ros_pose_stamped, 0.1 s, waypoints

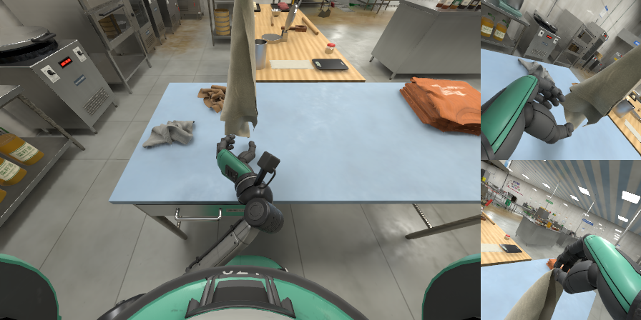R 533 -1 1309, 49 -43 -76, 42 -64 64, 0, tips 17 46 121, 21 57 125, 4 55 124, -13 53 122, -27 56 109. L 423 -3 999, 92 -29 -27, -31 -95 -2, 40, tips 15 -20 124, 21 -74 126, 4 -74 125, -12 -75 122, -28 -77 109. Base. Head 0 48. Camera 116 0 1324, 60 0 -80, 0 -100 0
right_pose: {position: {x: 0.5331, y: -0.0011, z: 1.3088}, orientation: {x: 0.889, y: 0.297, z: 0.178, w: 0.299}}
right_gripper: {position: 0.0000}
right_thumb: {thumb_x: 0.0167, thumb_y: 0.0455, thumb_z: 0.1210}
right_index: {index_x: 0.0210, index_y: 0.0574, index_z: 0.1246}
right_middle: {middle_x: 0.0039, middle_y: 0.0552, middle_z: 0.1238}
right_ring: {ring_x: -0.0126, ring_y: 0.0533, ring_z: 0.1215}
right_little: {little_x: -0.0274, little_y: 0.0558, little_z: 0.1092}
left_pose: {position: {x: 0.4226, y: -0.0028, z: 0.9986}, orientation: {x: 0.785, y: -0.131, z: 0.600, w: 0.086}}
left_gripper: {position: 0.0396}
left_thumb: {thumb_x: 0.0146, thumb_y: -0.0197, thumb_z: 0.1244}
left_index: {index_x: 0.0207, index_y: -0.0745, index_z: 0.1257}
left_middle: {middle_x: 0.0040, middle_y: -0.0742, middle_z: 0.1253}
left_ring: {ring_x: -0.0124, ring_y: -0.0748, ring_z: 0.1215}
left_little: {little_x: -0.0275, little_y: -0.0772, little_z: 0.1093}
base: {forward: 0.0000, left: 0.0000, turn_left: 0.000}
head: {pan: 0.000, tilt: 0.838}

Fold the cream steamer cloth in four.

right_pose: {position: {x: 0.5336, y: -0.0008, z: 1.3087}, orientation: {x: 0.890, y: 0.298, z: 0.177, w: 0.295}}
right_gripper: {position: 0.0007}
right_thumb: {thumb_x: 0.0169, thumb_y: 0.0514, thumb_z: 0.1190}
right_index: {index_x: 0.0203, index_y: 0.0518, index_z: 0.1223}
right_middle: {middle_x: 0.0040, middle_y: 0.0542, middle_z: 0.1233}
right_ring: {ring_x: -0.0127, ring_y: 0.0541, ring_z: 0.1216}
right_little: {little_x: -0.0270, little_y: 0.0565, little_z: 0.1092}
left_pose: {position: {x: 0.4243, y: -0.0089, z: 0.9992}, orientation: {x: 0.785, y: -0.111, z: 0.603, w: 0.089}}
left_gripper: {position: 0.0387}
left_thumb: {thumb_x: 0.0147, thumb_y: -0.0198, thumb_z: 0.1245}
left_index: {index_x: 0.0207, index_y: -0.0746, index_z: 0.1257}
left_middle: {middle_x: 0.0040, middle_y: -0.0739, middle_z: 0.1248}
left_ring: {ring_x: -0.0124, ring_y: -0.0746, ring_z: 0.1215}
left_little: {little_x: -0.0275, little_y: -0.0768, little_z: 0.1094}
base: {forward: -0.0001, left: 0.0003, turn_left: 0.000}
head: {pan: -0.010, tilt: 0.832}
